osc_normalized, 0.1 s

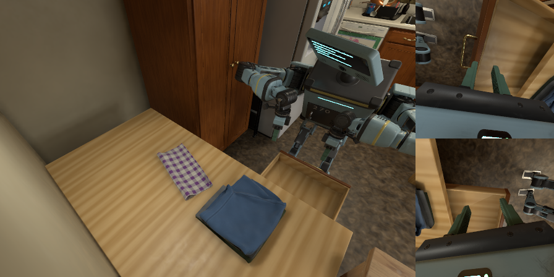R 474 -171 931, 10 2 -99, -97 -22 -10, 61. L 405 69 865, 24 -1 -97, 97 -1 24, 30. Base. Camera 1283 40 1644, -56 -46 -69, -61 79 -2

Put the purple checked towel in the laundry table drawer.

[0.052, 0.003, -0.001, 0.002, 0.008, -0.021, -0.11, 0.066, 0.013, 0.049, -0.007, 0.022, 0.009, 0.46, 0.000, 0.000, 0.000]
